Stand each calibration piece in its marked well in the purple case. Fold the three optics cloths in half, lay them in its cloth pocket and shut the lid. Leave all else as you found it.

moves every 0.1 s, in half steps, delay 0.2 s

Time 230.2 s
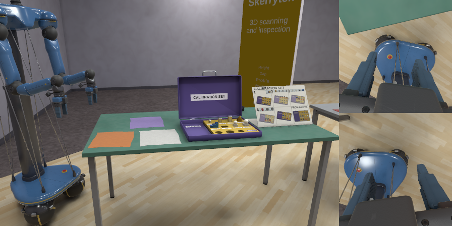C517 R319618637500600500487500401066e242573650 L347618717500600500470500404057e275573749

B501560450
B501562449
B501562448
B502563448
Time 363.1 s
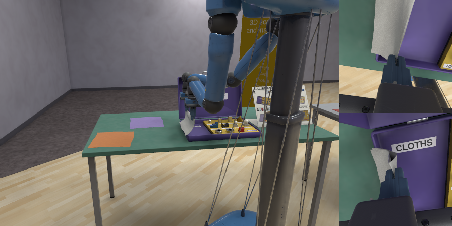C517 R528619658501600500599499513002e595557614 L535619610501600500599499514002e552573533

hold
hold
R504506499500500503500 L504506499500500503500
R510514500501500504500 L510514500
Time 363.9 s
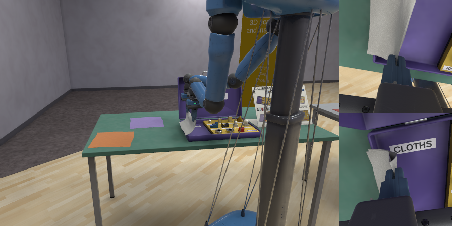C517 R531621658498600499599502513002e598559613 L537621611498600499599502514002e552573533

R518524502499498508500 L520524500500500507500
R518526502500500507500 L518524502499500508500
R520524503500500507500 L520524503499500508500
R521524502499500508500 L522524504499500508500
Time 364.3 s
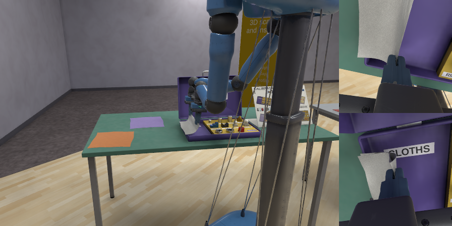C517 R536627658491600498599509514002e604562611 L542627611491600499599509514002e554573532

R521524502498500511500 L522524504499500508500
R522524504500500510500 L520522503499500508500
R520522503500500510500 L520522503500500510500
R520524503499500508500 L521524502500500510500
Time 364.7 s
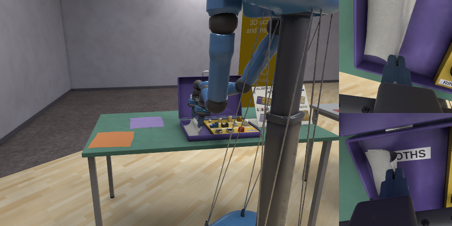C517 R540633659484599498598516513002e610566609 L546633612484599498598516513002e555573533

R521524502499500508500 L521524502500500510500
R521522502498500511500 L521522502499500508500
R521522502498500511500 L520522503499500508500
R521524502500500510500 L521522502500500510500
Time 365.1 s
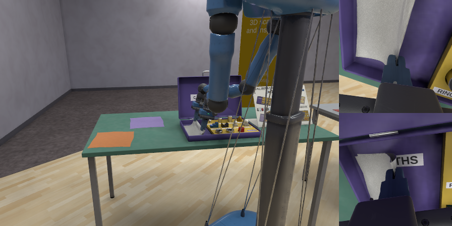C517 R544638660477597497596523513002e615568607 L551638612476597497596524513002e557573535

R520522503499500508500 L521520502500500510500
R520518503499500508500 L520518503499500508500
R514514502500500507500 L514514502
R510510500 L510510500500500503500
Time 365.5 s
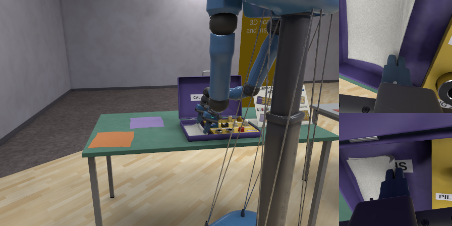C517 R549643660470595496594530513002e620569606 L556643613469595496594531513002e559572538

R506504501 L506504501
hold
R500500500498500501500 L500500500
hold
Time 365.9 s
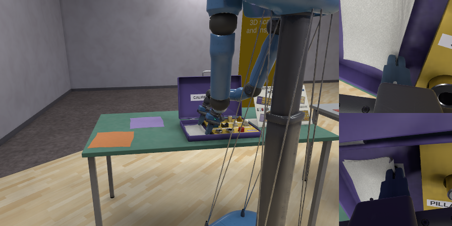C517 R552645661467594496593534513002e622570605 L558645613466594496593534513002e560572540

hold
hold
hold
R500500500500500500520 L500498500498500501520
hold
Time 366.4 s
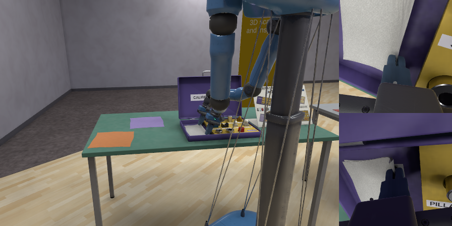C517 R552645661466594495593534513002e622570605 L558646613466594496593534513002e560572540

hold
hold
hold
hold
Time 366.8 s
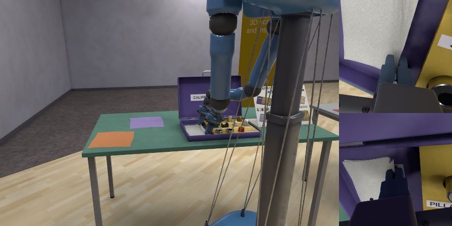C517 R551646661466594495593534513009e622570605 L558645613466594495593534513015e560571541

hold
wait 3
R504486499 L504486499
R510472500 L510472500
R512460499 L512460499502502499500
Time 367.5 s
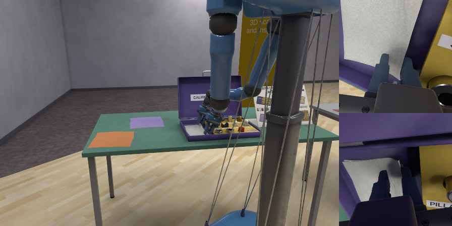C517 R551646661466594495593534513022e622570605 L558645613466594495593534513022e560571541

R509456499502502499505 L506454498500502497505
R495462493503504493500 L490460493501502492500
R477468489501504487510 L472470485501502487511
R464472484501502484500 L459476480501504484500
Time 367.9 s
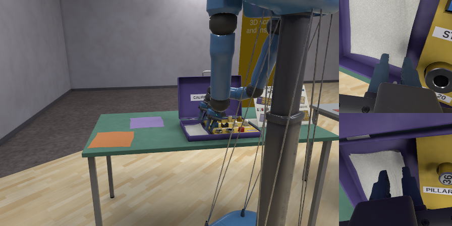C517 R554638661467594496593534512022e624571603 L560637613467594496594533512022e560572539

R460476482502502482515 L454478481501504484505
R462476481502504482500 L454478481501504484500
R463476480501504484505 L456478480501504484505
R463474480501504484500 L458476479501504484500
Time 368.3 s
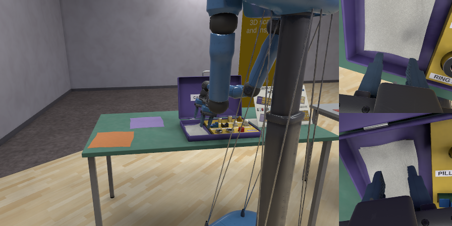C517 R547631657477597498597523510038e619569604 L552631610478598498597522510038e556573531

R462474481500504483505 L459476480501504484505
R463476482501504484500 L459478480501502484500
R467480484502504486500 L461480483502502486500
R475484486501502487500 L469484488502502489500
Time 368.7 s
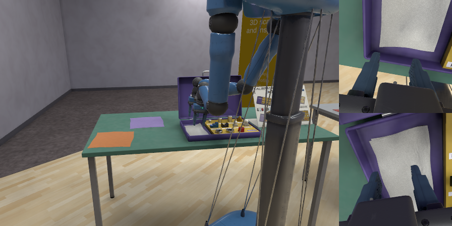C517 R539626653490600499599510507048e609566607 L542626605491600499599509507048e554574526

R483486490500502490500 L479488491500502493500
R492492496 L491494494
R497496500500500500503 L499498498500500500503
hold
